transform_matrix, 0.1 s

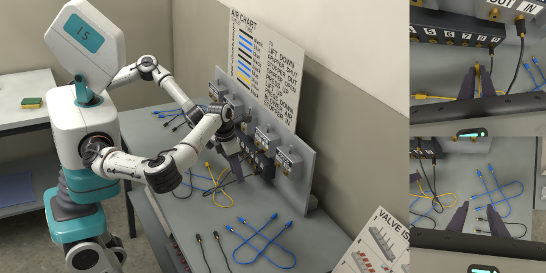R 479 -349 1080, 28 -4 -96, -14 -99 0, 46. L 588 -111 946, 53 -26 -81, 8 -93 35, 14. Base. Camera -124 -1472 2010, 34 78 -52, 92 -39 1
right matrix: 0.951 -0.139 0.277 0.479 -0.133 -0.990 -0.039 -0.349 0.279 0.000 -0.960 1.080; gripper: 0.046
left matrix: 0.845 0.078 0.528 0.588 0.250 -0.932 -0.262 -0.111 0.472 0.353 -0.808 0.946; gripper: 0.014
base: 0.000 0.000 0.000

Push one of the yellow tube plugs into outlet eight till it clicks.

right matrix: 0.951 -0.139 0.276 0.479 -0.133 -0.990 -0.038 -0.349 0.279 0.000 -0.960 1.080
left matrix: 0.860 0.016 0.510 0.616 0.202 -0.928 -0.312 -0.123 0.468 0.371 -0.802 0.932; gripper: 0.000
